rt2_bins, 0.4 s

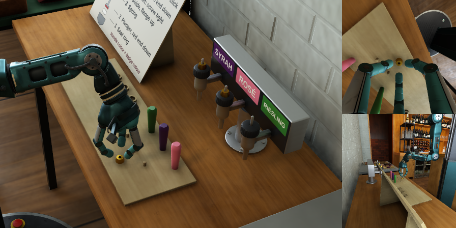R 340 92 49, 0 0 -100, -95 30 0, 31, tips 0 -24 152, 21 12 153, -20 12 153. Base. Camera 709 -799 1010, -20 72 -66, 95 30 4

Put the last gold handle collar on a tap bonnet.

0 128 128 110 128 128 128 201 128 128 128 128 128 128 128 128 128 128 128 128
